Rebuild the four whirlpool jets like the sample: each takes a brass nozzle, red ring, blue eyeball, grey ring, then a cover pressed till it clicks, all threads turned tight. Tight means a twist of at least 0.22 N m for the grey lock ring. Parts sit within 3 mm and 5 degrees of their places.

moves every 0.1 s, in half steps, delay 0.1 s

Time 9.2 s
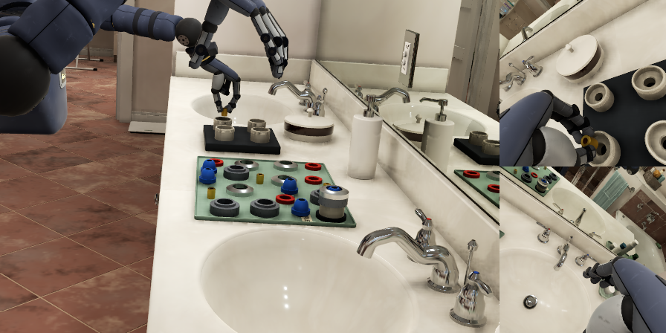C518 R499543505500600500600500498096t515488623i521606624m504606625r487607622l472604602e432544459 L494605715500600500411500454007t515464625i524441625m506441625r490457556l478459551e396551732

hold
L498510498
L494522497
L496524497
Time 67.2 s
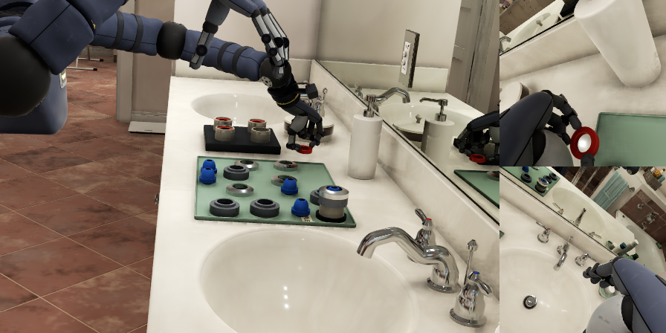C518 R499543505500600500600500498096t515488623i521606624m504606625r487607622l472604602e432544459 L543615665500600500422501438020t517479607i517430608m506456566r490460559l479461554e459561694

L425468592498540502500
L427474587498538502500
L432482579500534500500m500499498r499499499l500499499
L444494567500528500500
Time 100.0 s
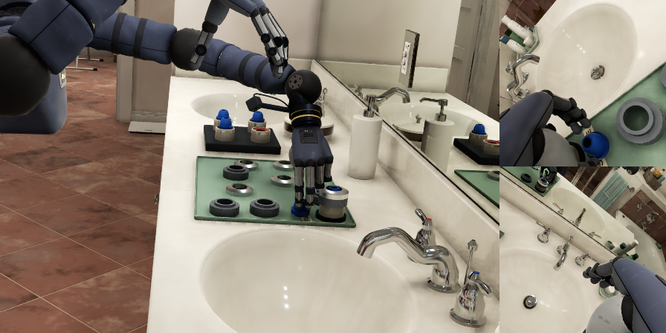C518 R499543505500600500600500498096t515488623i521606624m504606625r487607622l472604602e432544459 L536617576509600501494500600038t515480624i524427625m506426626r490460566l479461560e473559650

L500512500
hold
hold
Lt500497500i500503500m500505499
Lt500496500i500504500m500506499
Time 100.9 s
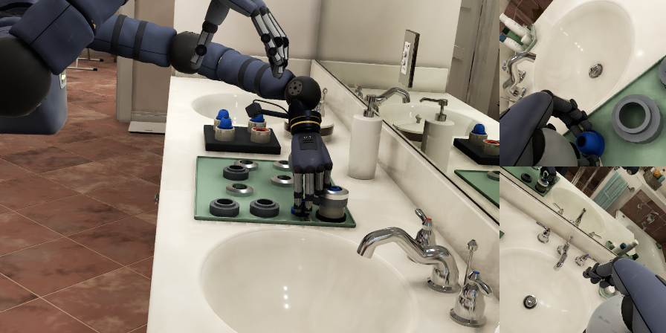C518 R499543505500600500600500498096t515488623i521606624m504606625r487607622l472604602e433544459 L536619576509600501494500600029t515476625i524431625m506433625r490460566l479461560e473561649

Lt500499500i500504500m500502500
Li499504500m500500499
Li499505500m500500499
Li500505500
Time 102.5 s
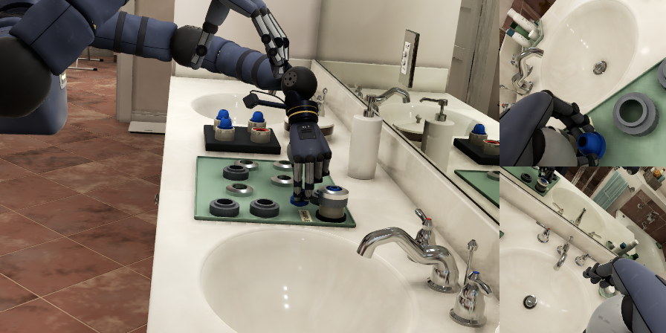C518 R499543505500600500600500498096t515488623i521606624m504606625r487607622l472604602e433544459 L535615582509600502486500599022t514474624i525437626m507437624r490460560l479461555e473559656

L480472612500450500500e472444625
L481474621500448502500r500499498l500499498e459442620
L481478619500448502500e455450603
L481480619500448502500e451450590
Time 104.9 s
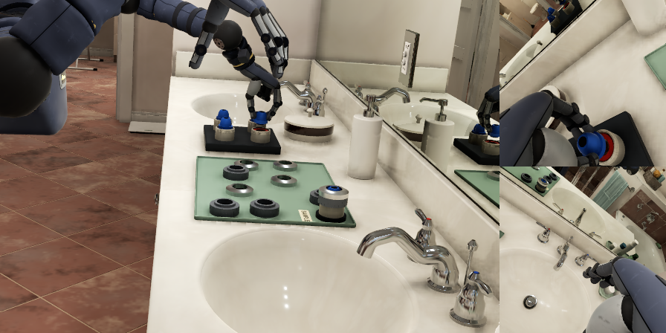C518 R499543505500600500600500498096t515488623i521606624m504606625r487607622l472604602e433544459 L518603694498600508403500475022t515474624i524437626m506437624r490457556l478458551e426538723

L504518501
L504526503
L502524500
L500516500
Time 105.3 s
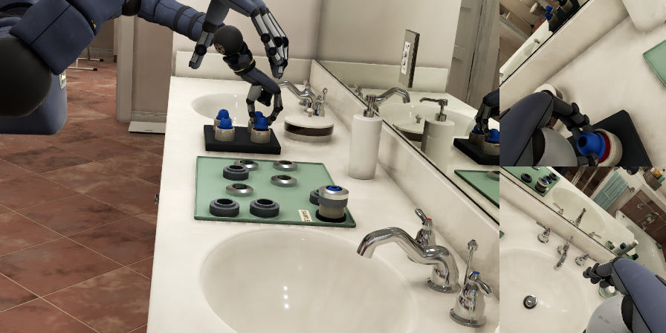C518 R499543505500600500600500498096t515488623i521606624m504606625r487607622l472604602e433544459 L519607694498600508403500475022t514474624i524437626m507436624r490457556l478458551e427539723

L500512500
hold
hold
hold
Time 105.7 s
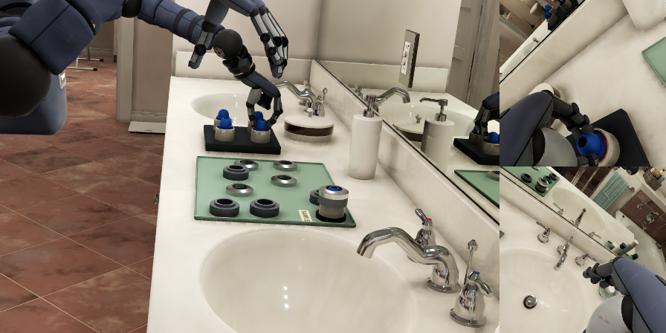C518 R499543505500600500600500498096t515488623i521606624m504606625r487607622l472604602e433544459 L519608694498600508403500475022t514474624i524438626m507437624r490457556l478458551e428540723

hold
hold
L500500500500500500500t503488498i498508498
hold
hold
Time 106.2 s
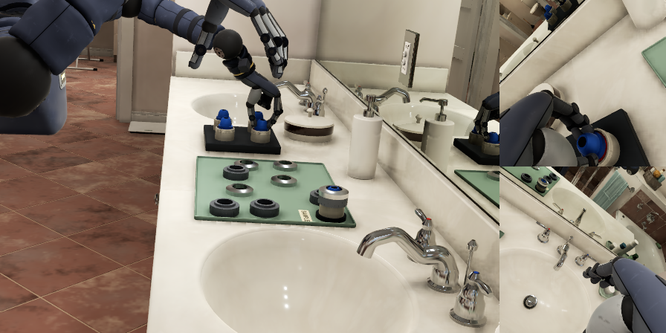C518 R499543505500600500600500498096t515488623i521606624m504606625r487607622l472604602e433544459 L519608694498600508403501475022t514474624i524438626m507437624r490457556l478458551e428540723

hold
L500504502t502491498i499506498m500502500
L498506502500502502500t500498500i500502500m500501500
Lt500501500i500499500m500499500
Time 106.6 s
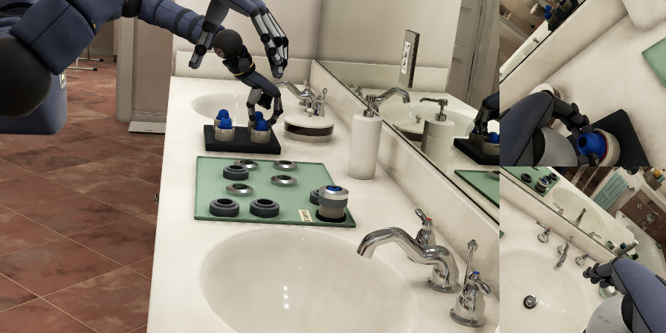C518 R499543505500600500600500498096t515488623i521606624m504606625r487607622l472604602e433544459 L519608694499600508403501475022t515474625i524437626m507437624r490457556l478458551e428540723

Lt500502500i500497500m500497500
Lt500503500i500496500m500496500
L498504498498502500500t500504500i500494500m500495500
L496496487490502499500t500511499i500483499m500486500r500503503l500500503
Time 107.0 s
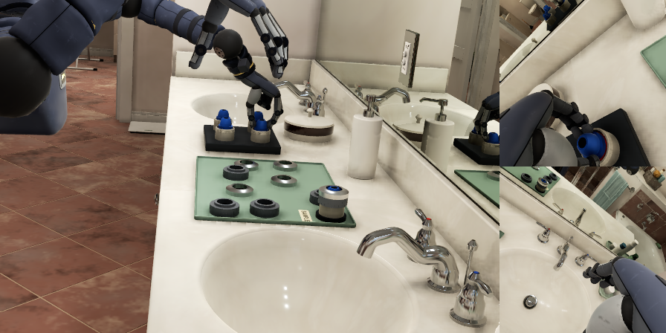C518 R499543505500600500600500498096t515488623i521606624m504606625r487607622l472604602e433544459 L519609694498600508403500476027t515476625i524435626m507434624r490457556l478458551e428540723

L492488471484502498500t500517499i500474498m500476500r500502506l501502505
L485488445488502496500t500513499i500482499m500483500r500501505l501503504
L480496423496504497500i500493500m500492500r500500503l501502504
L477504402500506500500m500500501r500500502l500500503e533494482
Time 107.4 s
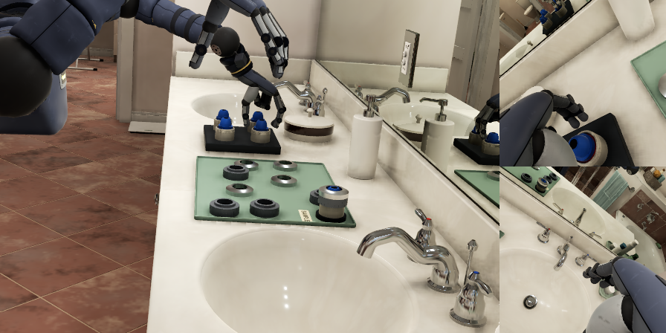C518 R499543505500600500600500498096t515488623i521606624m504606625r487607622l472604602e433544459 L517607687500600500403500478063t515491624i524412625m507414625r490460561l479460555e426541724

L475508390500508502500i500502501r500500502e544494476
L474512385500508500500r500500502l500500502e551500471
L471516387500508500500r500500502e555504465
L471516389500508500500r500500502e558506460
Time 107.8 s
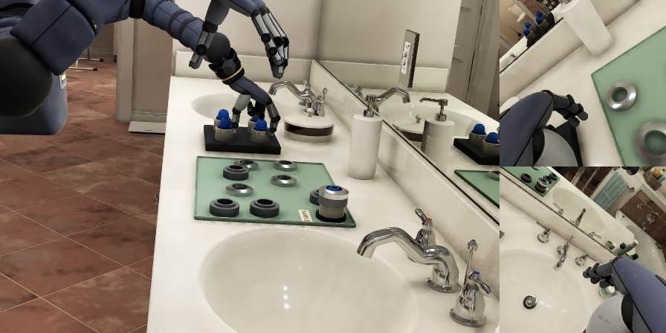C518 R499543505500600500600500498096t515488623i521606624m504606625r487607622l472604602e433544459 L512609665500600500401500483065t515493624i524413626m507414625r490459563l478460558e435540719

L473516389498506500500r500500502e561508454
L476518398498506502500e559508450
L478518408500506502500
L483516431500506500500
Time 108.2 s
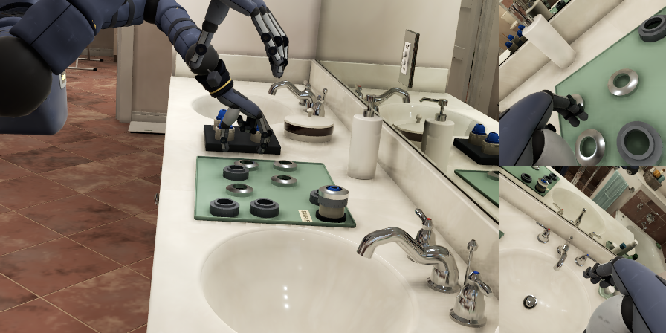C518 R499543505500600500600500498096t515488623i521606624m504606625r487607622l472604602e433544459 L507612641500600500401500488065t515493624i524413626m507414626r490460565l478461559e448542709

L489512452
L493508475
hold
hold
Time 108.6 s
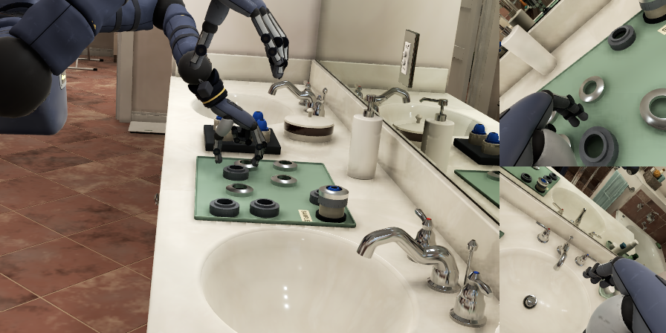C518 R499543505500600500600500498096t515488623i521606624m504606625r487607622l472604602e433544459 L504615630500600500400500490065t515493624i524413626m507414626r490460566l478461559e455544702

hold
L500516500
L500530500
L500530500
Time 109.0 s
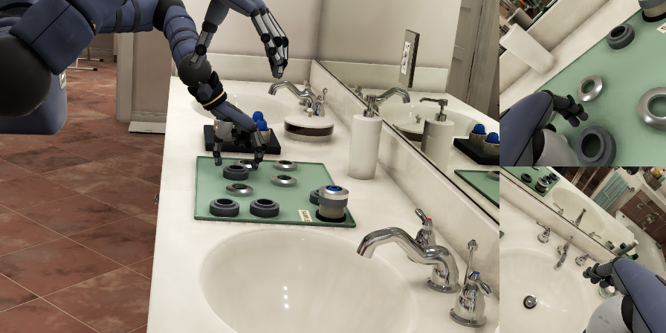C518 R499543505500600500600500498096t515488623i521606624m504606625r487607622l472604602e433544459 L504617630500600500400500490065t515493624i524413626m507414626r490460566l478461559e455545702

L500520502
L498510502
hold
hold
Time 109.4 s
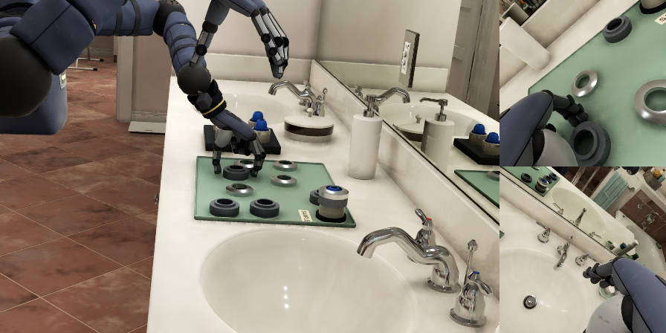C518 R499543505500600500600500498096t515488623i521606624m504606625r487607622l472604602e433544459 L504621630500600500400500490065t515493624i524413626m507414626r490460566l478461559e455548702

L500500500t500493501i500504500m500505500
hold
Li500504500m500505500
Lt500496500i500504500m500505500
Lt500502500i500505500m500502500
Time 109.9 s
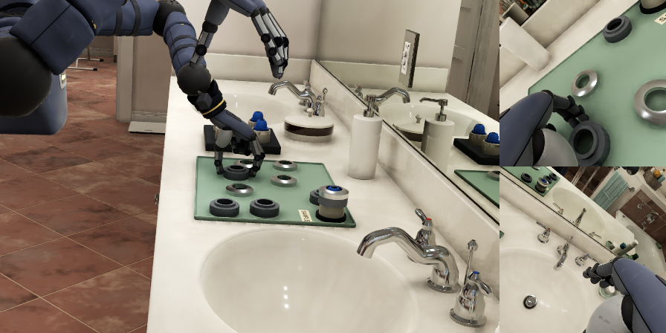C518 R499543505500600500600500498096t515488623i521606624m504606625r487607622l472604602e433544459 L504621630500600500400500490055t515487625i524417626m507418626r490460566l478461559e455548702

Li500505500m500500499
Li500501500
Lt501493499i500501499m500504499
Lt501485498i499504499m500507499r500500497l501500498
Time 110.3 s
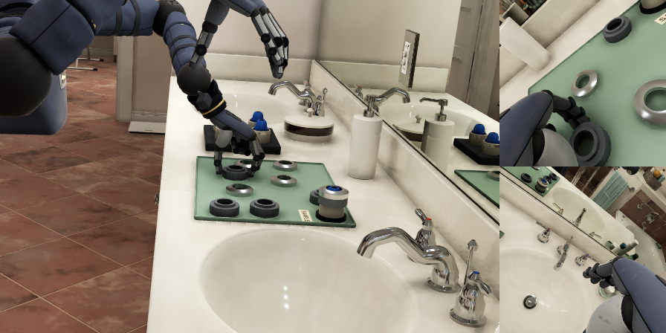C518 R499543505500600500600500498096t515488623i521606624m504606625r487607622l472604602e433544459 L504621630500600500400500490055t515490625i524421626m507419625r490460566l478461559e455548702

Lt501482498i499508499m500509499
L500492502i499509499r500500497l501500497e500486498
L499480506500498500500t501483498i499511499m500511498r500500497e498480502
L497466520500486500500i499510499l500500498
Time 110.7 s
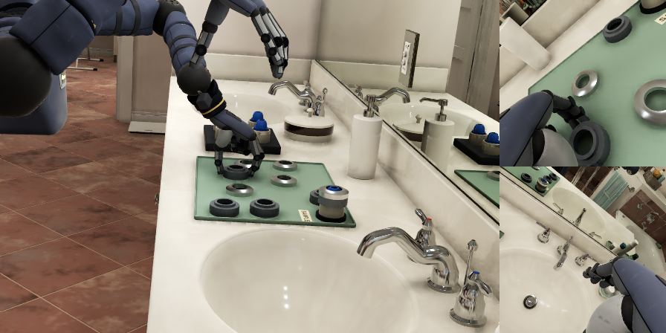C518 R499543505500600500600500498096t515488623i521606624m504606625r487607622l472604602e433544459 L504621630500600500400500490050t515486624i524421625m507421625r490460563l479461557e455547702

L494458544500468500500r500500497l500500498
L492454570500454500500
L489454593500442500500t500482497m499509498r500499497l500499498e467476532
L489456610500434500500e461476537
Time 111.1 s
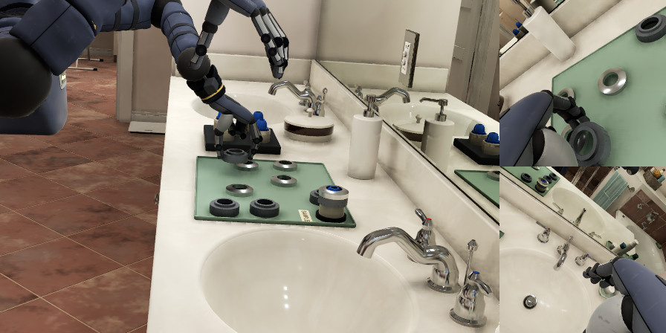C518 R499543505500600500600500498096t515488623i521606624m504606625r487607622l472604602e433544459 L503612639500600500405500470050t515487625i524422625m507422625r490460560l479461554e452543705

L486460615502430500500r500499498l500499498e459480537
L486466617502430502500e459486533
L488470617500430502500r499499498l500499498
L487474619500430500500
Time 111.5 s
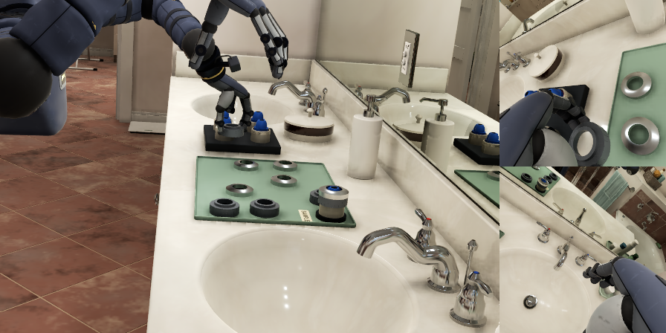C518 R499543505500600500600500498096t515488623i521606624m504606625r487607622l472604602e433545459 L500604663500600500431500428050t514487624i524422625m506422625r490459557l478459552e442539713

L487478621502432500500
L487482621502432502500e462496525
L485488619502430502500e469494518
L486496613502434500500
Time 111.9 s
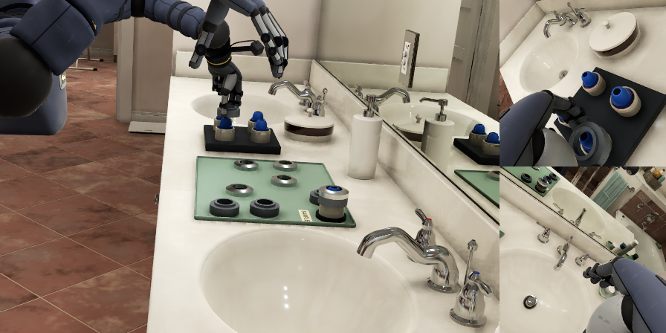C518 R499543505500600500600500498096t515488623i521606624m504606625r487607622l472604602e433544459 L497599689500600499475499403050t514487624i524422625m506422625r490458556l478458551e433539720

L488504603502442500500
L490514585500450500500
L494522560500462500500
L498520532502476500500
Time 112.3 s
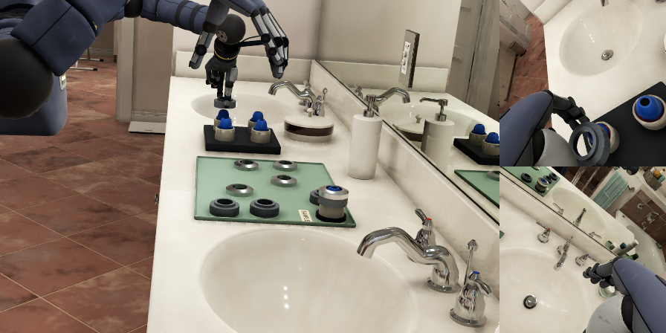C518 R499543505500600500600500498096t515488623i521606624m504606625r487607622l472604602e433545459 L494600711500600499520499402050t514487624i524422625m506422625r490458556l478458551e429541722

L499512510502490500500
L500502500
hold
hold
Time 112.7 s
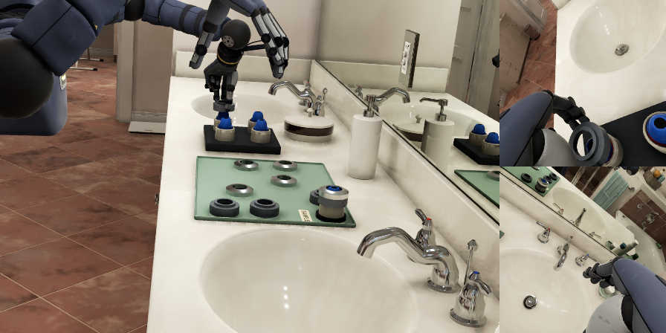C518 R499543505500600500600500498096t515488623i521606624m504606625r487607622l472604602e433545459 L494602715500600500530500405050t514487624i524422625m506422625r490458556l478458551e429542722

L500516500
L500532500
L500532500
L500524500e506502497
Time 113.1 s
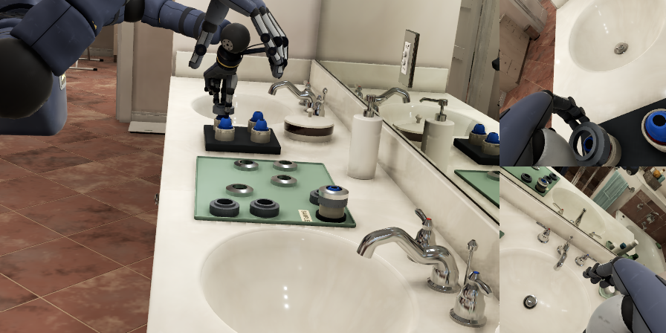C518 R499543505500600500600500498096t515488623i521606624m504606625r487607622l472604602e433545459 L494606715500600500530500405050t514487624i524422625m506422625r490458556l478458551e429544722

L500516500
L500510500
hold
L500502500500508500500
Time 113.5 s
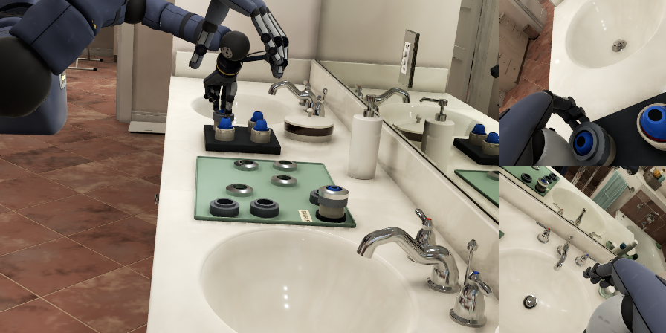C518 R499543505500600500600500498096t515488623i521606624m504606625r487607622l472604602e433544459 L494609715500600500530500405050t514487624i524422625m506422625r490458556l478458551e430544722

L500504500500548500500
L500504500498592500500
L500502500498614500500e406498537
L500504500500618500500
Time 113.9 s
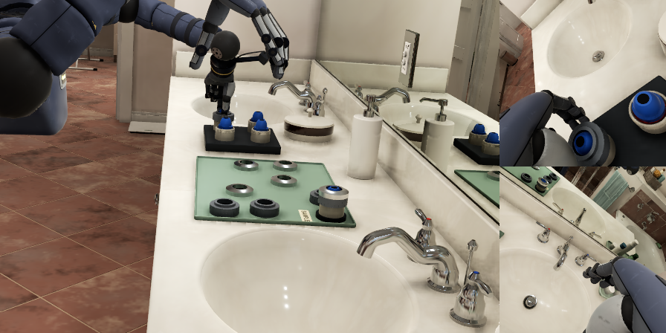C518 R499543505500600500600500498096t515488623i521606624m504606625r487607622l472604602e433544459 L494609715500600500497500400050t514487624i523422625m506422625r490458556l478458551e423544725

L500504500500620500500
L498504500500618500500
L498504500500604500500
L498502500498590500500
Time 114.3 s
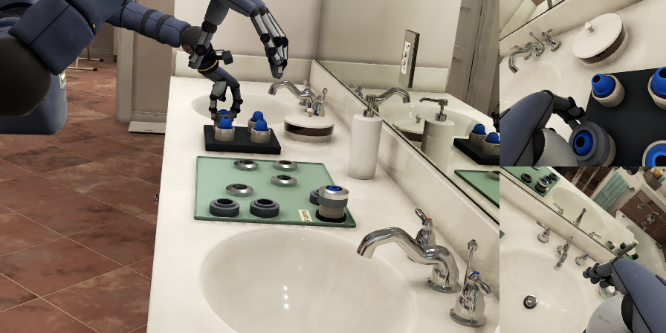C518 R499543505500600500600500498096t515488623i521606624m504606625r487607622l472604602e433544459 L494610715499600500422500438050t515487624i523422625m506422625r490458556l478458551e402546731

L498504500498584500500
L498504500498578500500
Re500500502 L498504500498574500500e494494499
L500504500500572500500
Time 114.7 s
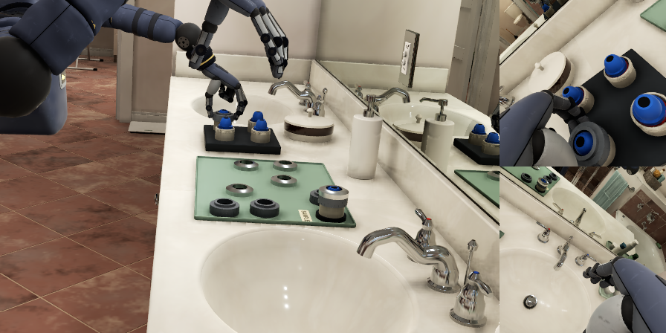C518 R499543505500600500600500498096t515488623i521606624m504606625r487607622l472604602e433544459 L494610715499600500400499495050t514487624i523422625m506422625r490458556l478458551e393547732

L500502500500574500500
L498502500500576500500
L500502502498578500500
Re500500498 L500504502500590500500e559518494
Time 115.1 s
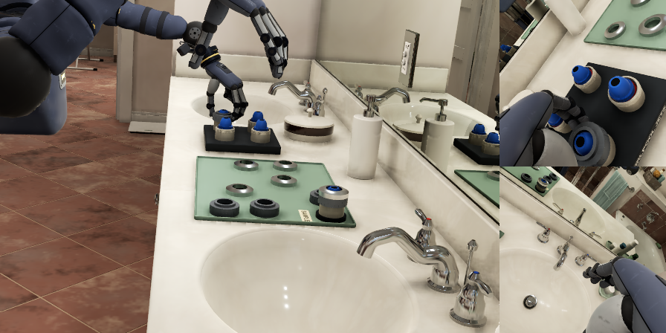C518 R499543505500600500600500498096t515488623i521606624m504606625r487607622l472604602e433544459 L494610715500600501412499547050t515487624i523422625m506422625r490458556l478458551e397546732

L498504500500606500500t499482498i500508499m501510498r500499500
L498504500500614502500
L500504502500618502500
L500504502500620502500e615504455
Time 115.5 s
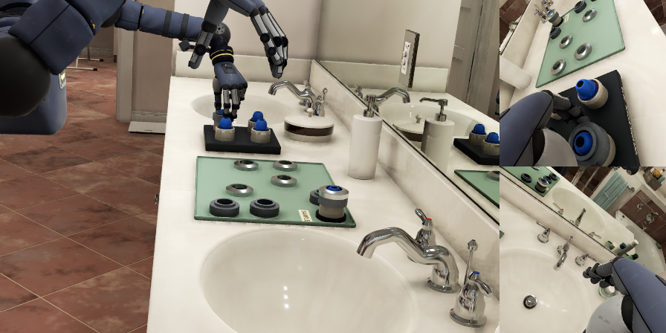C518 R499543505500600500600500498096t515488623i521606624m504606625r487607622l472604602e433544459 L494610714500600500467500594050t514487624i524422625m507422625r490458556l478458551e413550729

L500504500500618502500
L500502500502584502500e572494462
L500502500502536502500
hold
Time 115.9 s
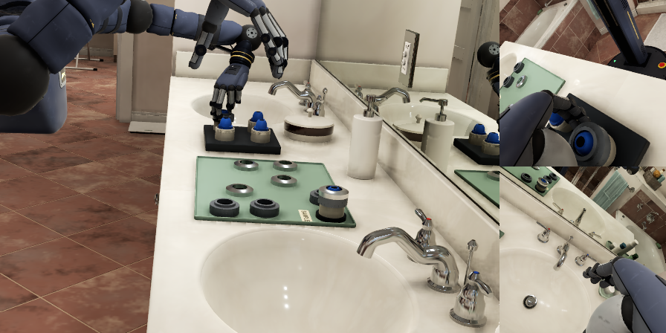C518 R499543505500600500600500498096t515488623i521606624m504606625r487607622l472604602e433544459 L494610714501600500543500590050t514487624i524423625m507422625r490457556l478458551e433550720

hold
L500500502t501483498i499507499m499508498
L502500502500492500500t501492500i499503500m500504500
L502500502500452500500t500501500i500499500m501500500
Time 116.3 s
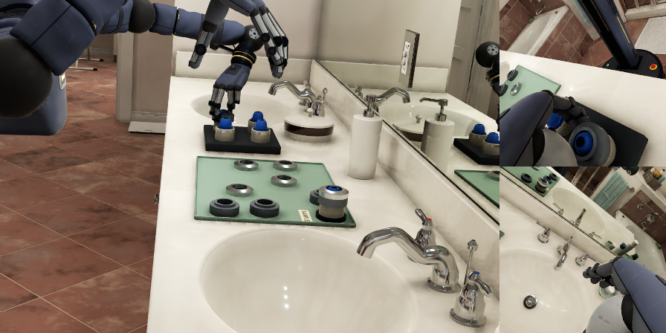C518 R499543505500600500600500498096t515488623i521606624m504606625r487607622l472604602e433545459 L494610714500600500546500589050t514487624i524423625m507422625r490457556l478458551e434550720

L502500502502408500500t500502500i500498500m500499500e422496540
L500500502500386500500t499503500i500497500m500497500
L500500502500382500500t500503500
L500500502500386500500t500502500m500498500
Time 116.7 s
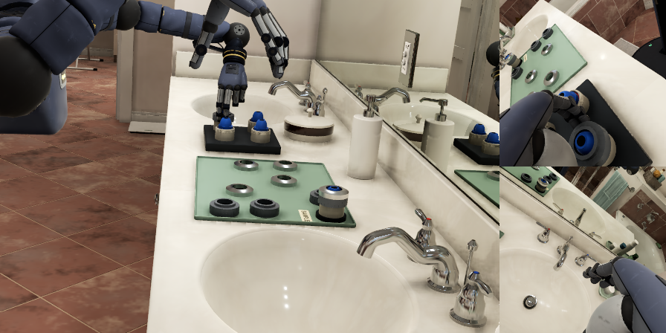C518 R499543505500600500600500498096t515488623i521606624m504606625r487607622l472604602e433544459 L494610715500600501492499600055t514489624i525420625m507420625r490457556l478458551e420549727

L500498500500390498500i500499500
Re500502500 L500498500500402498500e417488513
L498498498498416498500
L500500498500422498500i500499500r500501502l500501501
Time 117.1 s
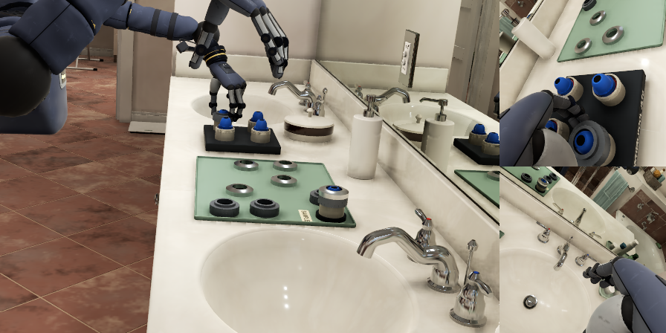C518 R499543505500600500600500498096t515488623i521606624m504606625r487607622l472604602e433544459 L494610715499600501423499564058t514491624i524418625m507418625r490457556l478458551e400548731

L500500500500426498500t501499500m499499500l500501503
L500500500500428500500i499499500r500502506
L500500500500428500500r500500504l501501506
L502500500500426500500r500501503l501501504
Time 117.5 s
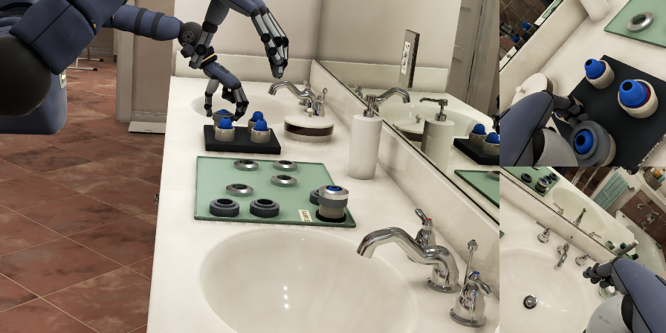C518 R499543505500600500600500498096t515488623i521606624m504606625r487607622l472604602e433544459 L494610715499600500401499514059t514491624i524417625m506417625r490459559l478460553e393548732

L502500500500422500500r500500502l500500503
L502500500500420500500r500500502l500500502
L502500500500410500500r500500502
L500500502500394500500r500500502
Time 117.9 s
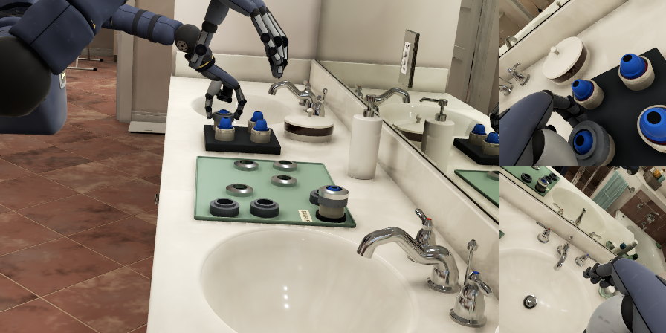C518 R499543505500600500600500498096t515488623i521606624m504606625r487607622l472604602e433544459 L494610715499600500409499459059t515490624i524417625m506417625r490459563l478460558e396548732

L500500500502386500500r500500502l501500501
Re502500500 L502500500502382500500r500500502e607494474
L502500500500382502500l501501501
L500498500500382502500e600500463
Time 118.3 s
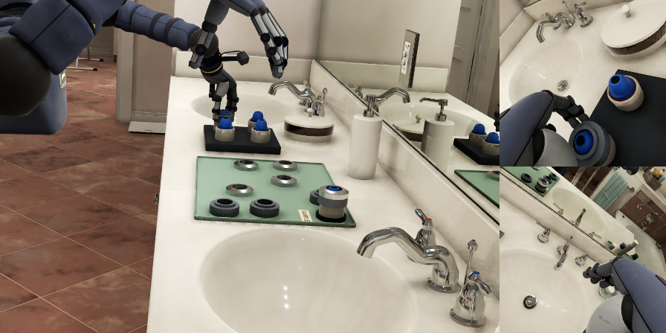C518 R499543505500600500600500498096t515488623i521606624m504606625r487607622l472604602e433544459 L494610715501600499467500406059t515490624i523417625m506417625r490459565l479460559e414548729

L498500498500408502500
L498500500502454502500
L498500500500486502500
L498500500
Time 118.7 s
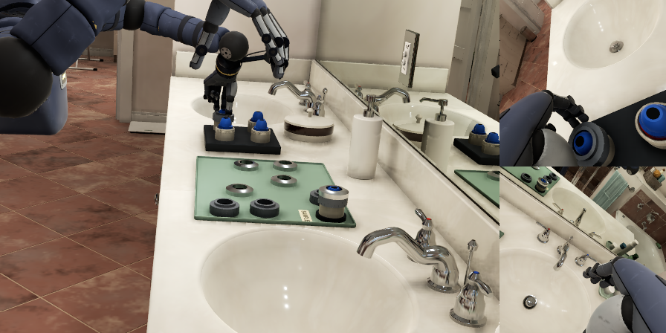C518 R499543505500600500600500498096t515488623i521606624m504606625r487607622l472604602e433544459 L494610715500600500529500404059t515490624i523417625m506417625r490459566l479461560e429548723

hold
Lt500495500i500505500m500505500
hold
L500500500500528500500t500495500i500505500m500505500
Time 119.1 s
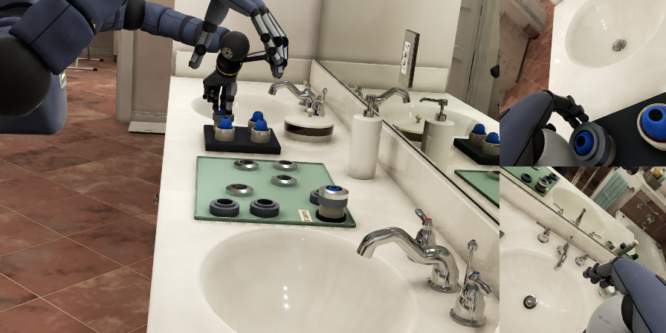C518 R499543505500600500600500498096t515488623i521606624m504606625r487607622l472604602e433544459 L494610715500600500530500405057t515490624i523418625m506418625r490459566l479461560e429548723

L500500500500572500500t501500500i500501500m500501500e446488523
L498500500500604500500t500494500i500503500m500503500r500500499l500500499
L498500500500616500500t500488499i500505500m500505499r500500497l500500497
L498502500500618500500t499485498i500507499m500507498l501500497
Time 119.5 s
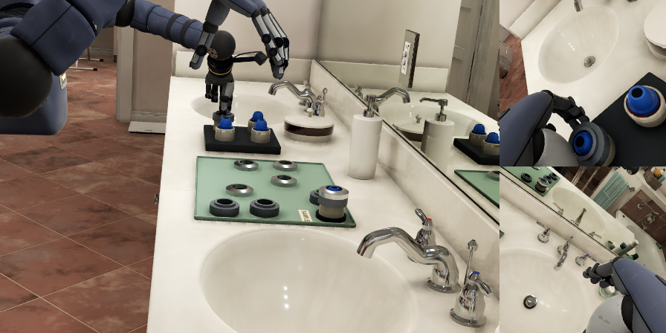C518 R499543505500600500600500498096t515488623i521606624m504606625r487607622l472604602e433545459 L494610715500600500486500401053t516488625i524421626m506420625r490459566l479461560e420547727

L498502500498618500500r500500497
L500500502498610500500t499485498i499509499m500509498r500500497l501499497
L500500502500598498500
L500500502498588498500r500500497
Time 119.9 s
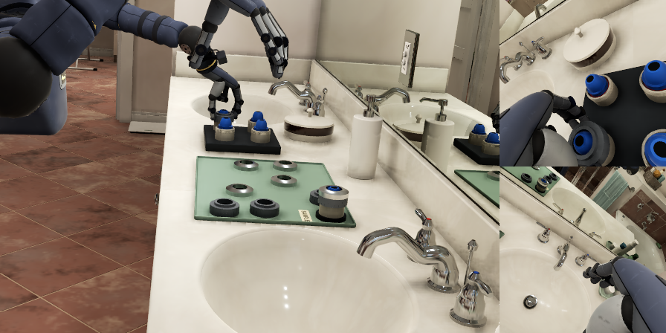C518 R499543505500600500600500498096t515488623i521606624m504606625r487607622l472604602e433545459 L494610715499600500416499446050t516486624i524421625m506421625r490460562l479461556e399548731

L500500502498580500500i499508499r500500497l500500498e473496502
L500500502498574500500
L500500502498570498500r500499497l500500498
L500500502498572498500
